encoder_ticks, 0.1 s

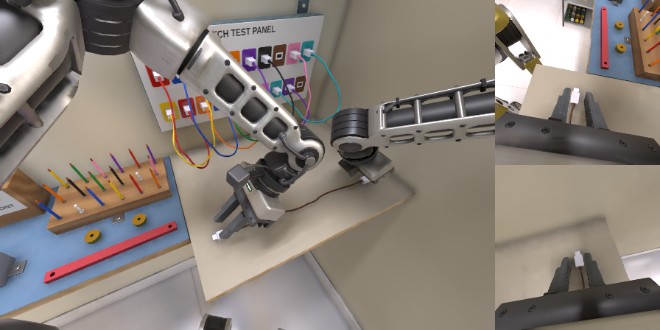R joints 107 28 -126 105 69 -88 137, 485 -236 42, 33 -55 -76, -85 -52 0, 26. L joints 115 -5 -131 99 -48 87 18, 291 86 42, -34 57 -74, 86 51 0, 26. Torso joints 370. Base. Head 9 46. Camera 119 12 395, 69 11 -71, 15 -99 0
3271,2370,612,3247,2831,1048,3607,26,3354,1992,561,3174,1503,3033,2258,26,370,0,0,2048,2148,2567

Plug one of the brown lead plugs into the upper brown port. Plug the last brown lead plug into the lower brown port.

3224,2376,631,3238,2794,1038,3613,26,3306,1997,565,3159,1467,3035,2281,26,372,0,0,2048,2146,2565
